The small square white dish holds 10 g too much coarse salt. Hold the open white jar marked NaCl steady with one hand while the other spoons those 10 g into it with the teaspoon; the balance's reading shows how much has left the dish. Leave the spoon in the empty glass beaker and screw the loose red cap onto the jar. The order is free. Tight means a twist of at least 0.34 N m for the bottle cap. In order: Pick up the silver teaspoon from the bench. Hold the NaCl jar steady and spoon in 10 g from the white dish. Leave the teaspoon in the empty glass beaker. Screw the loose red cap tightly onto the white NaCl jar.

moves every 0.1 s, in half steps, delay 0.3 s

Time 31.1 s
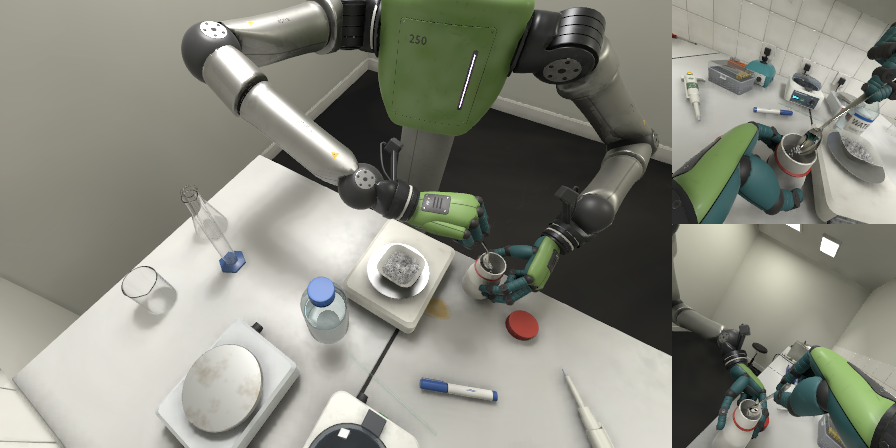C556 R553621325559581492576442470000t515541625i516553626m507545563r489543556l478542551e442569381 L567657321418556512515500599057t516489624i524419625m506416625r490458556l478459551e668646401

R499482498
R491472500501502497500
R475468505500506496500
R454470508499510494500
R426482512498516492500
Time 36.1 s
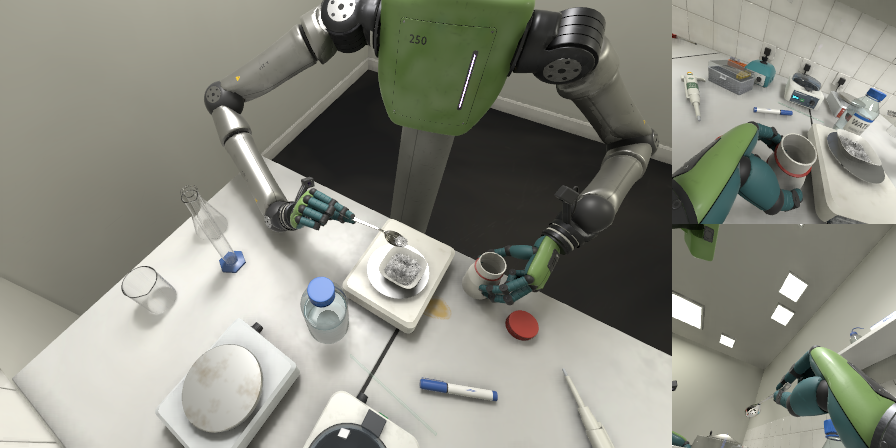C556 R496625339588492453485402489000t515541625i516553626m507545563r489543556l478542551e420622427 L567657321418556512515500599057t515489624i524419626m506416625r490457556l478458551e668646401

hold
hold
R512500498500498500500
R525502495498496501500
R543502492499494503500
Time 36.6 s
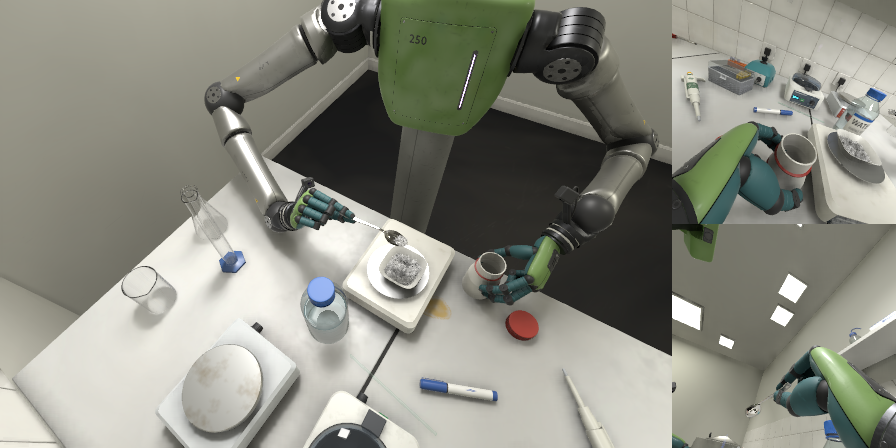C556 R497625338588492453485402489000t515541625i516553626m507545563r489543556l478542551e420622427 L567657321418556512515500599057t515489624i524419626m506416625r490457556l478458551e668646401

R560504489500492504500
R573504487500488504500
R573504487500488504500
R571504488502490503500e525510454
R568504487503492505500
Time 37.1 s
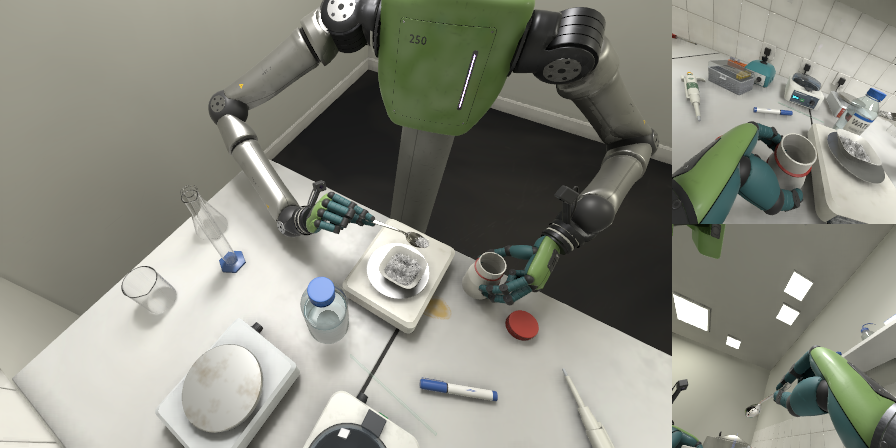C556 R508626337591493458488401489000t515541625i516553626m507545563r489543556l478542551e422625422 L567657321418556512515500599057t515489624i524419626m506416625r490457556l478458551e668646401

R568502487501492506500
R566500486502492508500
R561500486504492511500
R552500487506494515500
R537500488507496521500
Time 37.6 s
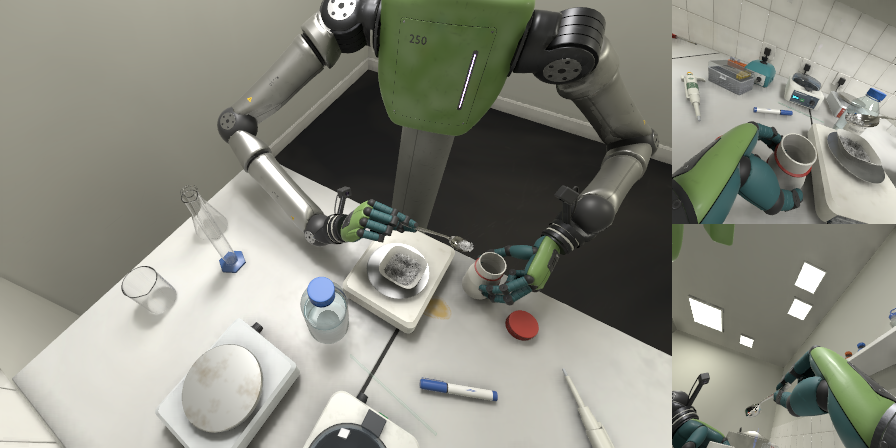C556 R527627333594498467493401487000t515541625i516553626m507545563r489543556l478542551e429628410 L567657321418556512515500599057t515489624i524419626m506416625r490457556l478458551e668646401

R526498490509496529500
R519496489510494534500
R518492488511494535500e486426471
R518486488509494536500
R519482489509494536500
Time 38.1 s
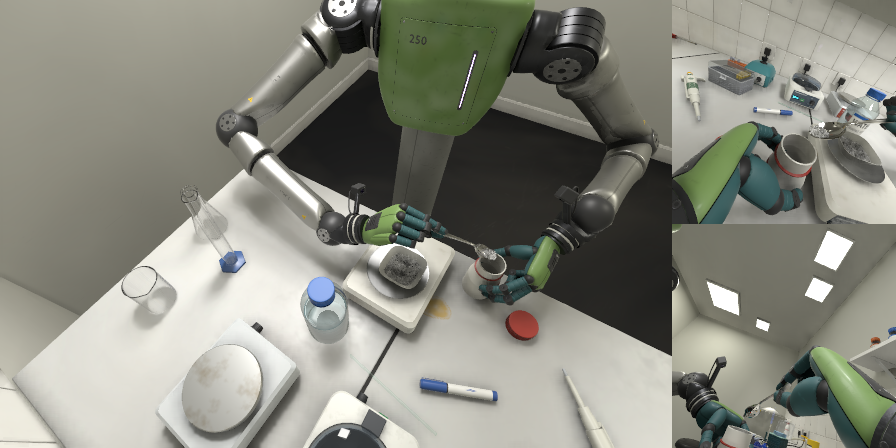C556 R538628330594519473513403480000t515541625i516553626m507545563r489543556l478542551e432624402 L567657321418556512515500599057t515489624i524419626m506416625r490457556l478458551e668646401

R524480489510494538500
R528478489510492538500
R531478490507492537500
R530478488507494537500
R532476487507494537500
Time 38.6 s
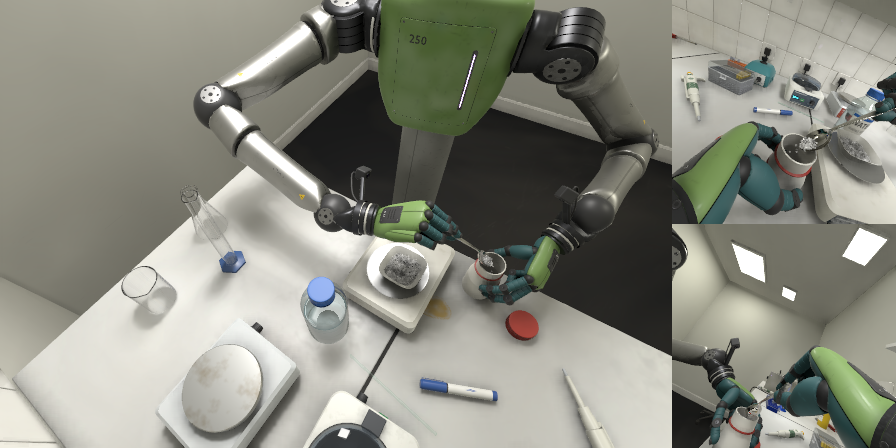C556 R544625327584552482546415473000t515541625i516553626m507545563r489543556l478542551e430602393 L567657321418556512515500599057t515489624i524419626m506416625r490457556l478458551e668646401

R533476486505494538500
R529482491505496534500
R523484492504496528500
R515488494504498519500
R508494498501498511500
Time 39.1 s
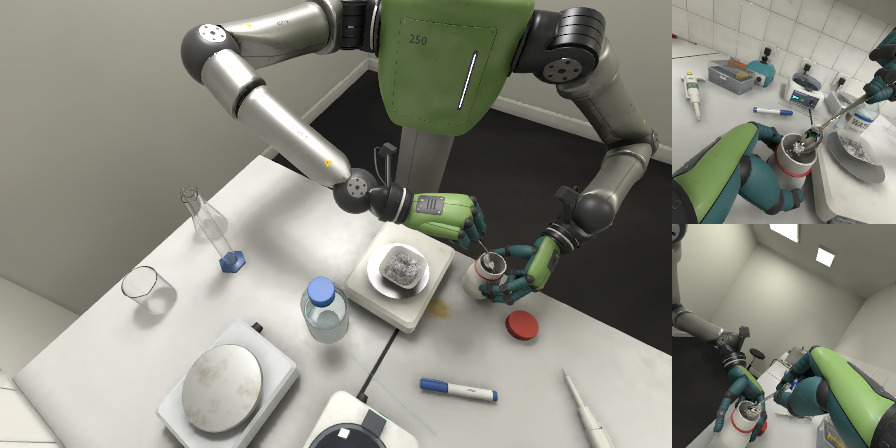C556 R552621325562578491574438472000t515541625i516553626m507545563r489543556l478542551e441570382 L567657321418556512515500599057t516489624i524419626m506416625r490457556l478458551e668646401

R502488499500500504500
R497480499
R485470502500502496500
R468466504501506493500
R441474510500512491500t501511496i503486494
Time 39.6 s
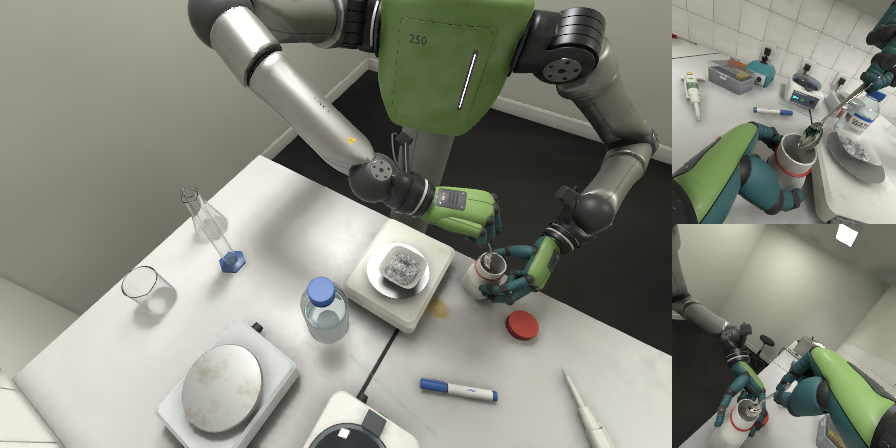C556 R554618324552585494581448472000t515541625i516553626m507545563r489543556l478542551e451554380 L567657321418556512515500599057t516489624i524419626m506416625r490457556l478458551e668646401

R419488515497516490500
R402502521497520490500
R394512523498522492500
R396520526499520494500
R398526527499518494500
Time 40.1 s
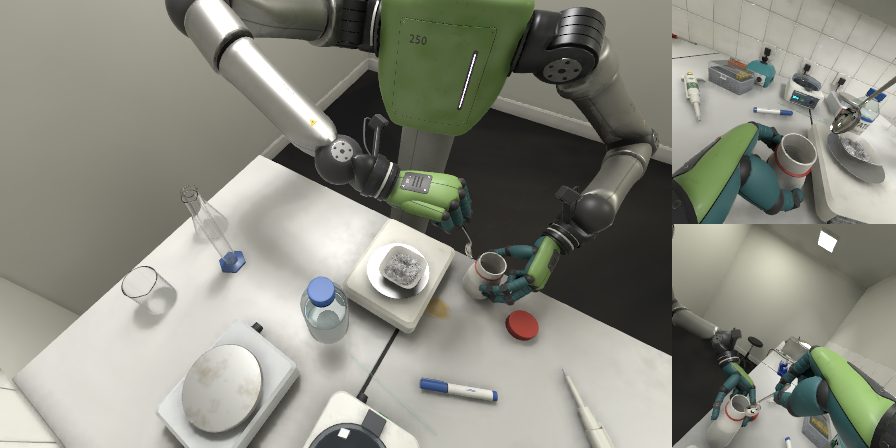C556 R540612326557581487574442465000t515541625i518553625m507545563r489543556l478542551e440554389 L567657321418556512515500599057t516489624i524419626m506416625r490457556l478458551e668646401

R403530527499518494500
R412530527500516496500
R432524522499512498500
R455514514499508498500
R481508506
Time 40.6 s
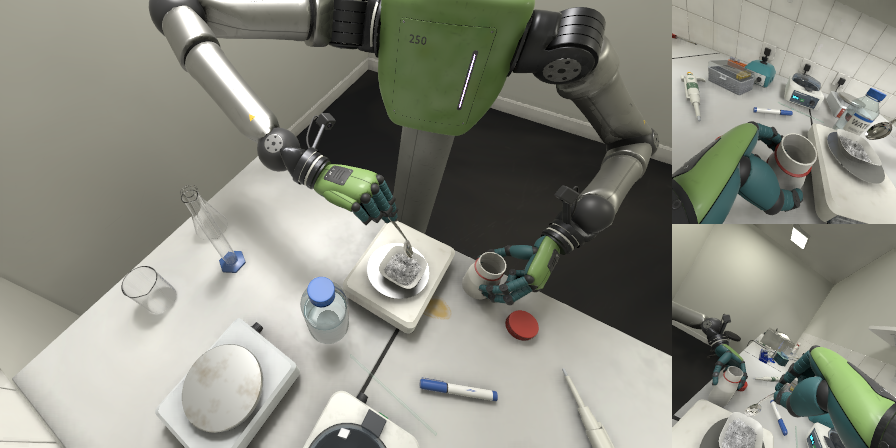C556 R513618333558577474562437453000t515541625i518553625m507545563r489543556l478542551e420565413 L567657321418556512515500599057t516489624i524419626m506416625r490457556l478458551e668646401

R494502501t502511497i500487495
hold
hold
R501508502
R502520503500502500500
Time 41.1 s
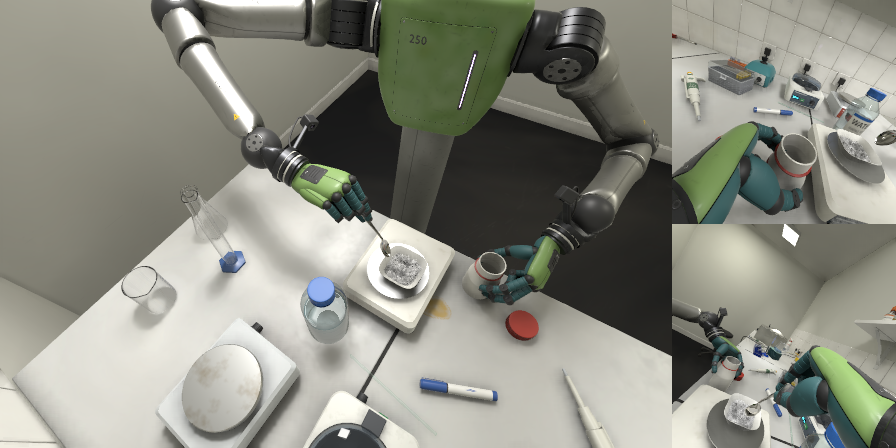C556 R504620335558576471559436450000t515541625i516553625m507545563r489543556l478542551e415569422 L567657321418556512515500599057t516489624i524419626m506416625r490457556l478458551e668646401

R503530505497502499500
R506536506e495534498
R504536503498500497500e495536496
R504530500496500493500e496540497
R504526495493500488500
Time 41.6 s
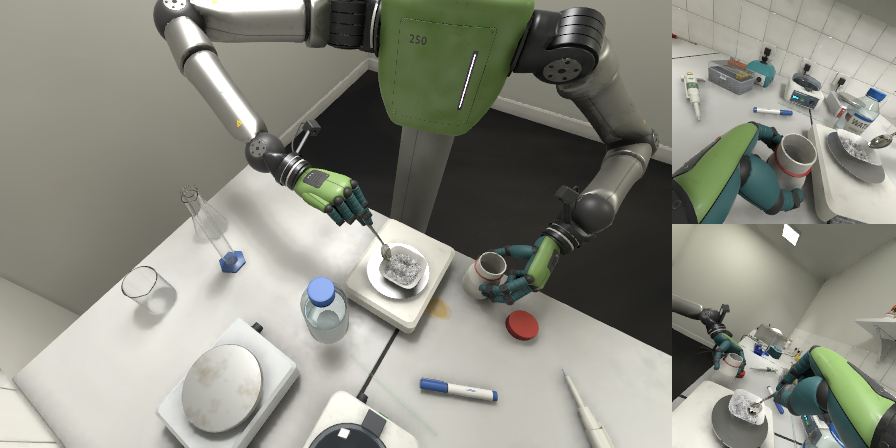C556 R505625336558576470559436451000t515541625i516553626m507545563r489543556l478542551e415573422 L567657321418556512515500599057t516489624i524419626m506416625r490457556l478458551e668646401

R506522494491500484500
R506522494491500480500
R504522495490500478500
R504522495487500477500
R504522495486500476500
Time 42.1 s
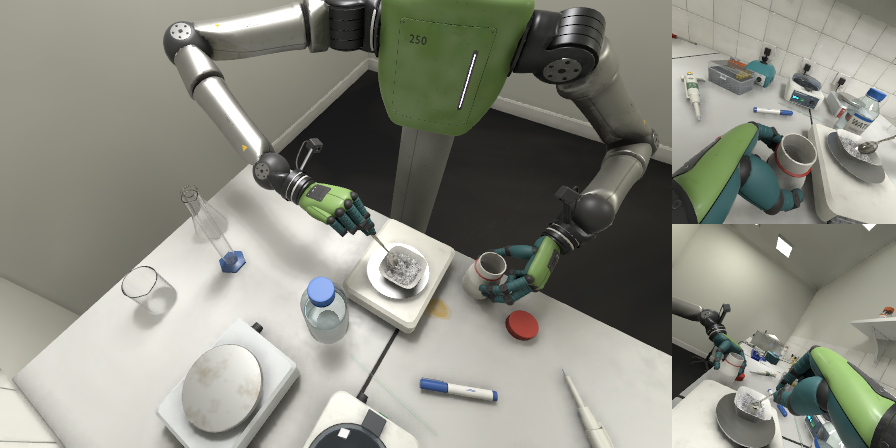C556 R506632335565568466552428454000t515541625i516553626m507545563r489543556l478542551e414585422 L567657321418556512515500599057t516489624i524419626m506416625r490457556l478458551e668646401

R499522498487502477500
R497520502488502479500
R493518504490500478500
R491520505490500478500
R491516505489500481500
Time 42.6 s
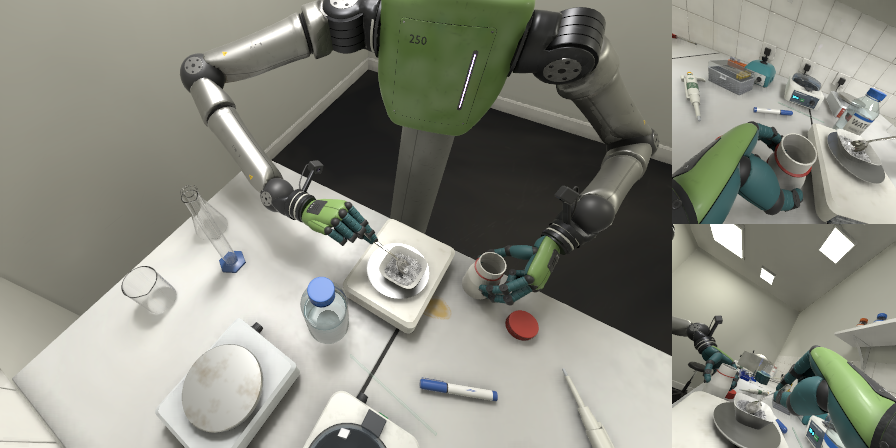C556 R507637334577549459535414463000t515541625i516553626m507545563r489543556l478542551e415602422 L567657321418556512515500599057t516489624i524419626m506416625r490457556l478458551e668646401

R491512505489498481500
R486500508489498481500
R480488509489498481500
R478478510489498476500
R477472508488498475500e503510498
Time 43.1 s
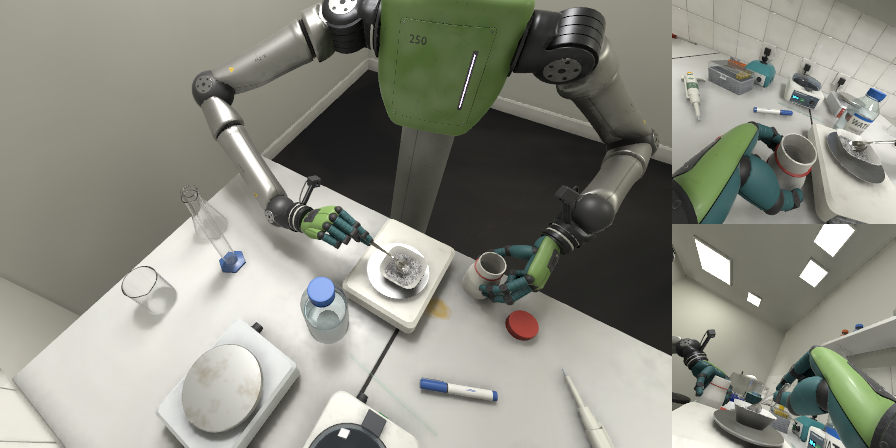C556 R505640335585529455518405472000t515541625i516553626m507545563r489543556l478542551e417612422 L567657321418556512515500599057t516489624i524419626m506416625r490457556l478458551e668646401

R481466506488498475500
R484462504488496475500
R490468503489496481500
R494478501493498488500
R497488499
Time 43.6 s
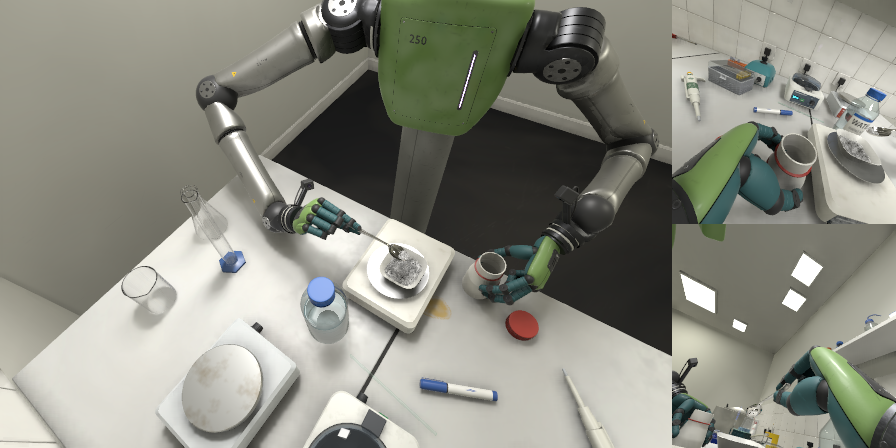C556 R499632337589505455497401483000t515541625i516553626m507545563r489543556l478542551e418615423 L567657321418556512515500599057t516489624i524419626m506416625r490457556l478458551e668646401

R500496500
hold
hold
hold
hold
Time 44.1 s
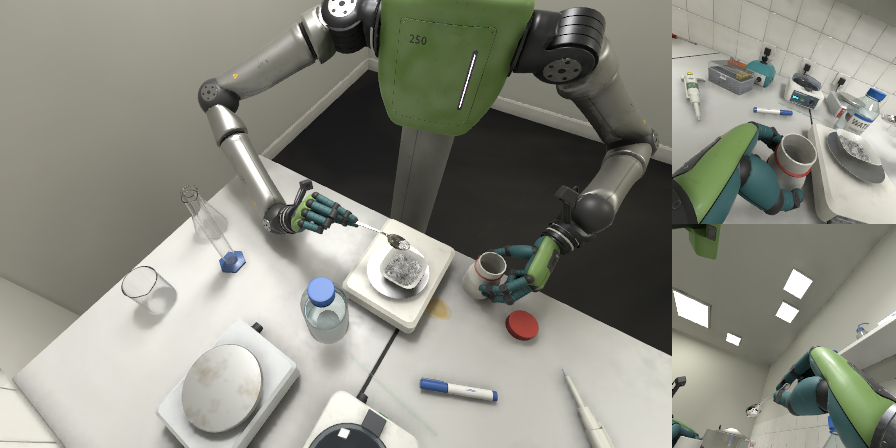C556 R498627338590496456489401487000t515541625i516553626m507545563r489543556l478542551e419617422 L567657321418556512515500599057t516489624i524419626m506416625r490457556l478458551e668646401

hold
R511498499499498498500
R525496495498496497500 Lt499487499
R543492492497494495500
R559490490494494494500
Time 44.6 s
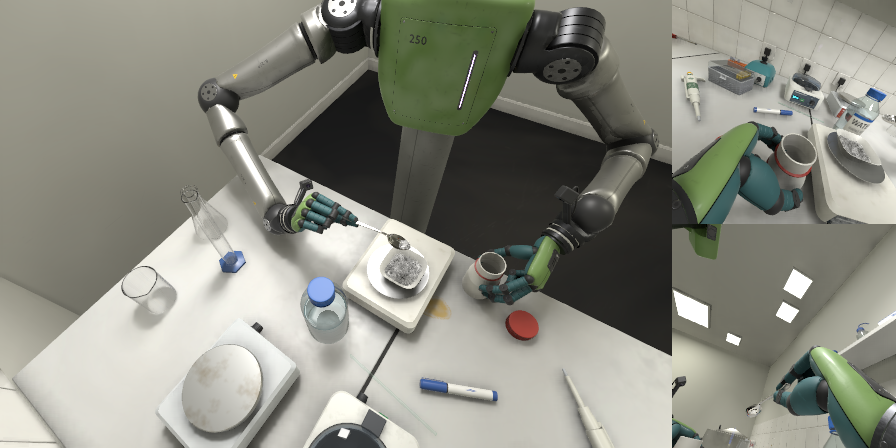C556 R498627338590496456489401487000t515541625i516553626m507545563r489543556l478542551e419617422 L567657321418556512515500599057t516489624i524419626m506416625r490457556l478458551e668646401

R568490490494492494500e527518455
R570490490495490496500e530516451
R570494490497492499500e530514456
R569500489499494503500
R568502490502494503500
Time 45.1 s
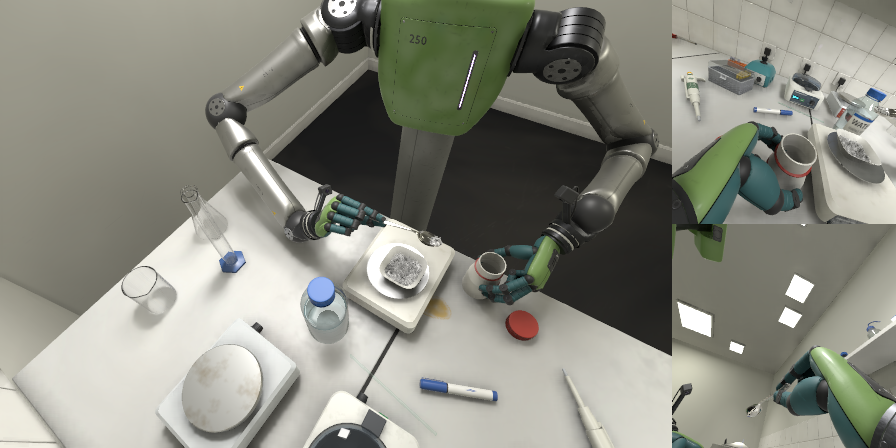C556 R512625335592490463485402490000t515541625i516553626m507545563r489543556l478542551e424621414 L567657321418556512515500599057t515489624i523419626m506416625r490457556l478458551e668646401

R565504489503494505500
R557508491504494511500t502512495i502488495
R547508490504494516500
R534510490506494522500
R524512489509494529500e493458479
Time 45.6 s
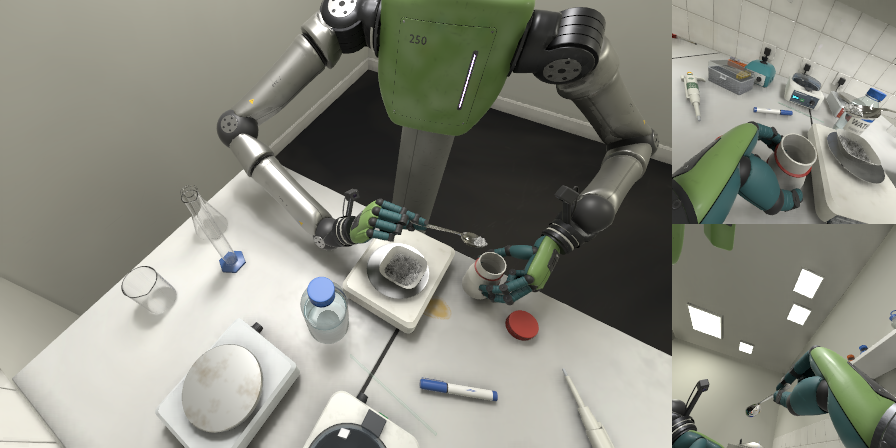C556 R531625333595493469489401489000t515541625i516553626m507545563r489543556l478542551e432625403 L567657321418556512515500599057t515489624i523419626m506416625r490457556l478458551e668646401

R516510488510494534500e488446482
R514502488511496535500e486440483
R515494489511494535500
R516486488509494536500
R520480487509494536500
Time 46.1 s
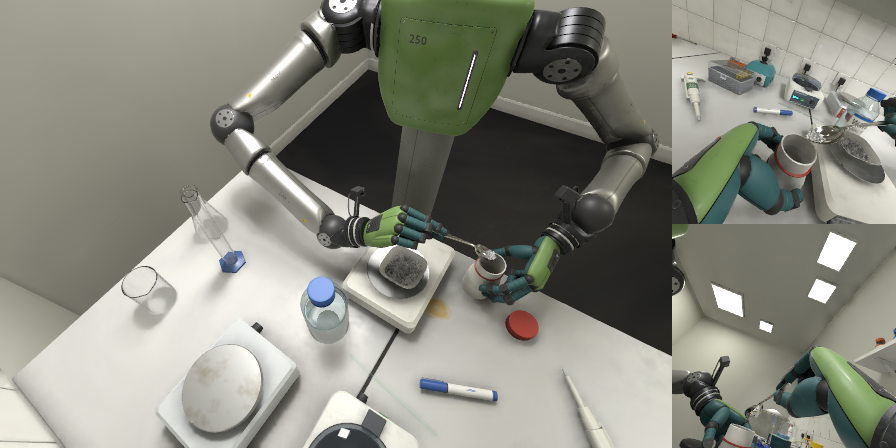C556 R539629330595519475514403482000t515541624i516553625m507545563r489543556l478542551e432617397 L567657321418556512515500599057t515489624i523419626m506416625r490457556l478458551e668646401

R523478487509494536500
R525476488507492537500
R528476489507492537500
R530476488507494537500
R531476490507494537500
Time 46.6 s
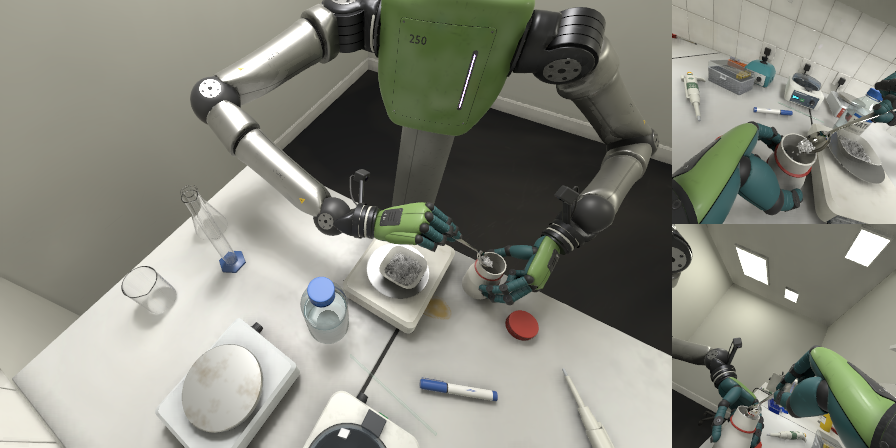C556 R544626327584551483547415475000t515541624i516553625m507545563r489543556l478542551e431597390 L567657321418556512515500599057t515489624i523419626m506416625r490457556l478458551e668646401

R528478489505494534500
R522480490504496528500
R515488494504498519500
R508492498501500511500
R503488498500500504500
